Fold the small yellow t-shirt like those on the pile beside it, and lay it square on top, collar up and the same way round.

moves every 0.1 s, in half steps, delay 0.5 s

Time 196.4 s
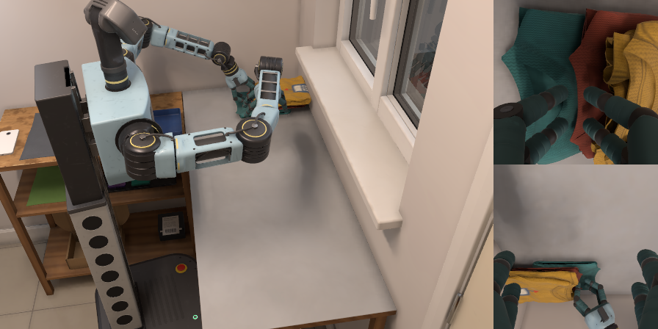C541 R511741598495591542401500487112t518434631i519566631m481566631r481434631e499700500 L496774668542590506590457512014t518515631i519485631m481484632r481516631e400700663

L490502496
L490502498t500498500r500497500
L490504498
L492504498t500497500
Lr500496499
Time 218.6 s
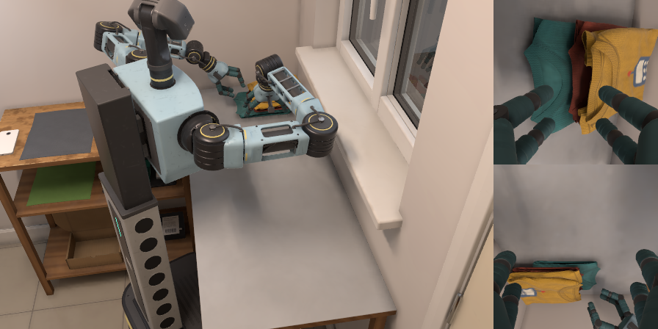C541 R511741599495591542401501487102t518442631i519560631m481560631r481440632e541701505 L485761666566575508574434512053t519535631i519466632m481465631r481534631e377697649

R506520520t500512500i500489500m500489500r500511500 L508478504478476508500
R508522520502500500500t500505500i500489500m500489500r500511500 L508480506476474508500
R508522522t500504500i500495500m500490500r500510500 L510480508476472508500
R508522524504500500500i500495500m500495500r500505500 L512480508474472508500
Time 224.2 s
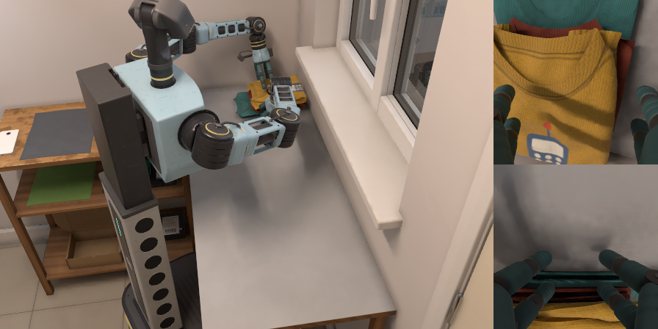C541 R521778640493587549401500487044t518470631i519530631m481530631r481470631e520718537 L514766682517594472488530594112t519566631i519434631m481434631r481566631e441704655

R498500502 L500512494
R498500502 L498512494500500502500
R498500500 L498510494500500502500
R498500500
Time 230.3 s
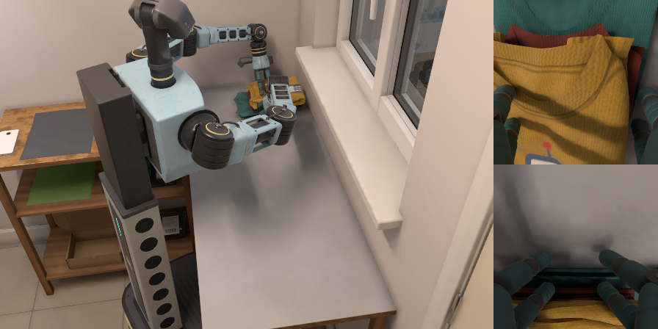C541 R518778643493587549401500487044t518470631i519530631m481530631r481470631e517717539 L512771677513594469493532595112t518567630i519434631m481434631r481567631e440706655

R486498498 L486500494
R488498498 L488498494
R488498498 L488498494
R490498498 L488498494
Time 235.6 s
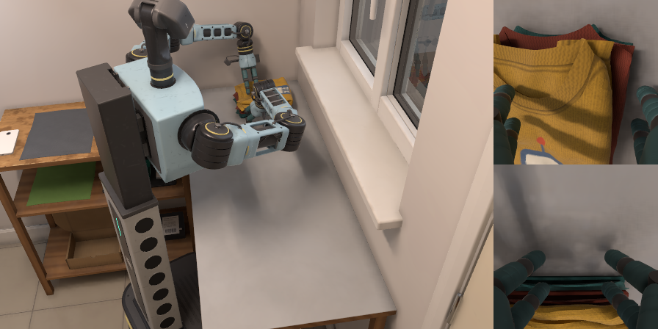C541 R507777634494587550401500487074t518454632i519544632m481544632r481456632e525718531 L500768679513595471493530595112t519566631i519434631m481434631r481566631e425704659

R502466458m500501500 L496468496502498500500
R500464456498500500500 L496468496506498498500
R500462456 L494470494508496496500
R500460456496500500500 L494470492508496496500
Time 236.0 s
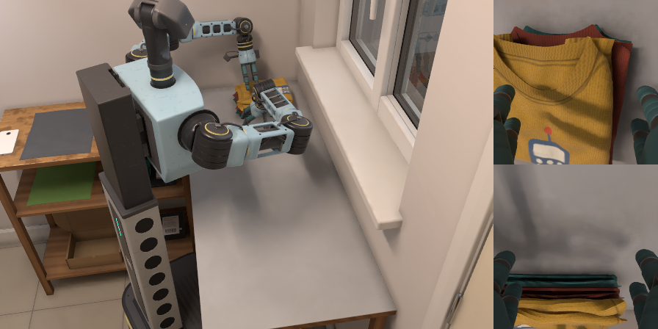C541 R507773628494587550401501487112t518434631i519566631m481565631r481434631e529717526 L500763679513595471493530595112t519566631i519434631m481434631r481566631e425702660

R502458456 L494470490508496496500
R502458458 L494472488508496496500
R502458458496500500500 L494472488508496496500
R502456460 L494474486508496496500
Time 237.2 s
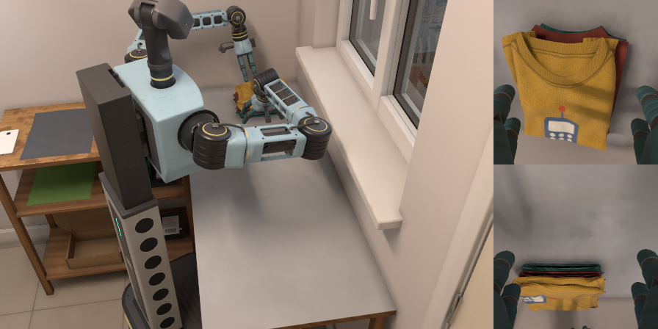C541 R509753608495588547401501487112t518434631i519566631m481566631r481434631e539708510 L497750676519597484488518598112t519566631i519434631m481434631r481566631e413697661

R500482488
R500490492
hold
hold
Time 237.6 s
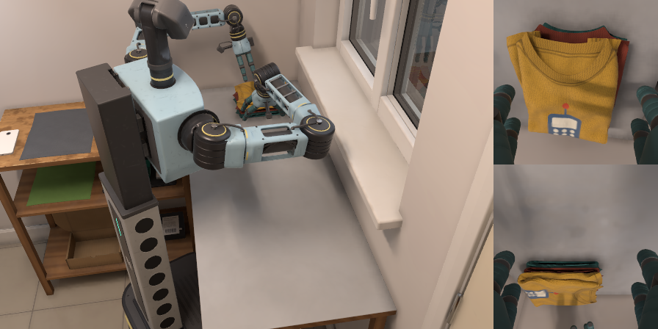C541 R509748604495589546401501487112t518434631i519566631m481566631r481434631e540705508 L496748674522597488487515598112t519566631i519434631m481434631r481566631e410697660

hold
hold
L490494494502500500500
L478488490
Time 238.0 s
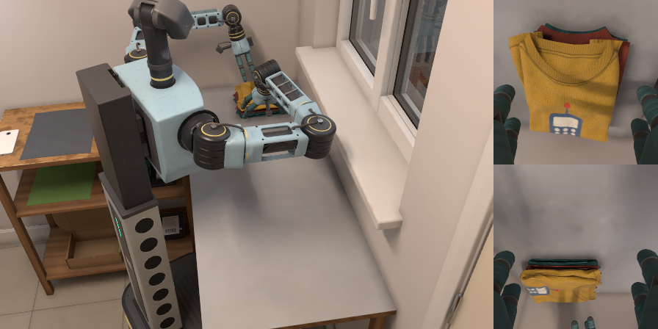C541 R509745603495589545401501487112t518434631i519566631m481566631r481434631e540704507 L496748673522597489487514598112t519566631i519434631m481434631r481566631e409697660

L466482486504500502500
L458478484
L452476482504500504500
L448474480504500504500
L444474480504500506500
L442472477504500506500
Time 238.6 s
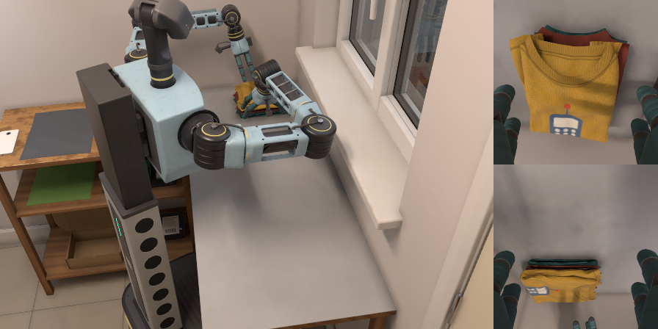C541 R509745603495589545401501487112t518434631i519566631m481566631r481434631e540704507 L493747672522597490487513598112t519566631i519434631m481434631r481566631e406696660

L440472477504500506500
L440472477504502504500
L440472477504502504500
L442472479504500504500
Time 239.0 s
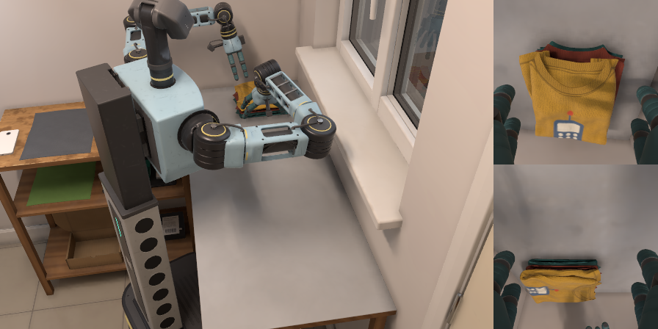C541 R509745603494589545401501487112t518434631i519566631m481566631r481434631e540704507 L486743670520598493486510599112t519566631i519434631m481434631r481566631e399696659

L446474480504500506500
L452476482504500506500
L458480484
L466484486502500504500
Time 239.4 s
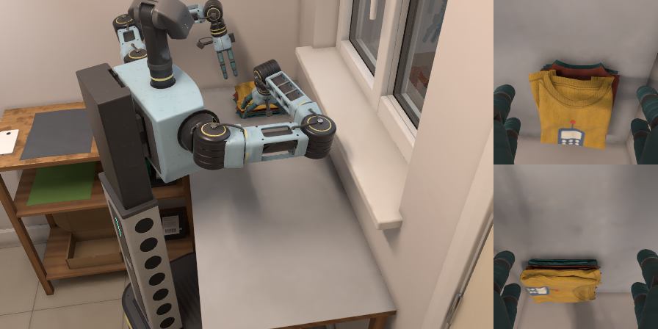C541 R509745603494589545401501487112t518434631i519566631m481566631r481434631e540704507 L476739667518598495487507599112t519566631i519434631m481434631r481566631e390695656

L478488490
L488492494
hold
hold
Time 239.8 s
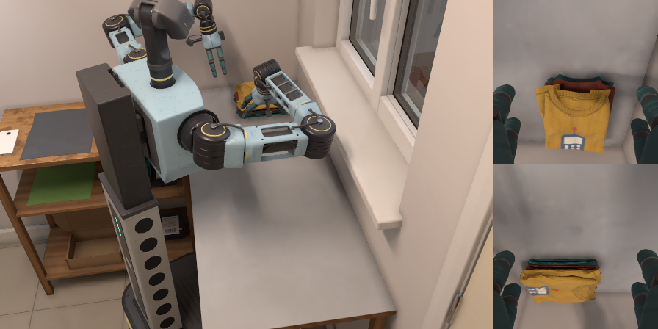C541 R509745603495589545401501487112t518434631i519566631m481566631r481434631e540704507 L466734663515599498486504599112t519566631i519434631m481434631r481566631e384695653

hold
hold
hold
L500500498
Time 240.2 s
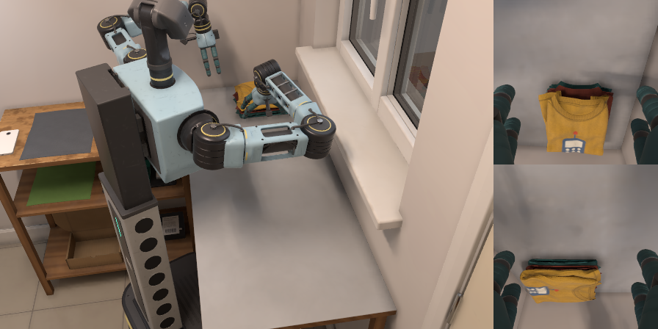C541 R509745603495589545401501487112t518434631i519566631m481566631r481434631e540704507 L463733663514599498486504599112t519566631i519434631m481434631r481566631e382695652

hold
hold
L500498498
hold
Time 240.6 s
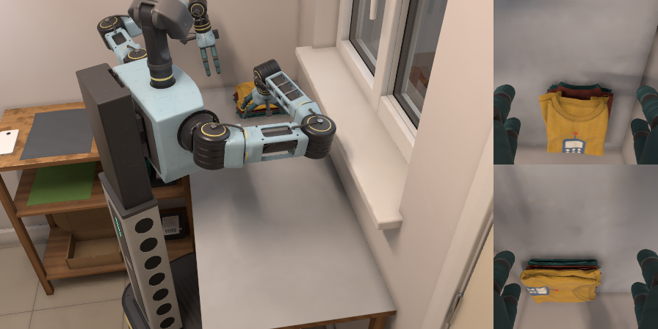C541 R509745603495589545401501487112t518434631i519566631m481566631r481434631e540704507 L463733663514599498486504599112t519566631i519434631m481434631r481566631e382695652

hold
hold
hold
hold
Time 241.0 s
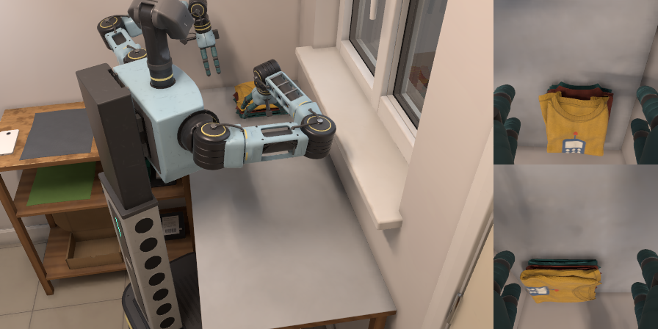C541 R509745603495589545401501487112t518434631i519566631m481566631r481434631e540704507 L464733663514599498486504599112t519566631i519434631m481434631r481566631e382695652

done
